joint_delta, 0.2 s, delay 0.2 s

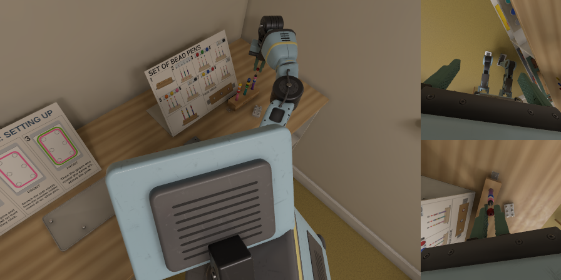R joints 99 122 -71 42 -79 98 -154, -13 -852 953, 1 0 -100, -97 23 -1, 14. L joints 152 38 -78 124 125 -100 92, 340 135 1044, 0 0 -100, 0 -100 0, 110. Torso joints 308. Base. Camera 216 66 1741, -4 -55 -83, -100 -5 8

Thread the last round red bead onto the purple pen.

R504501495507500496504486 B500500500
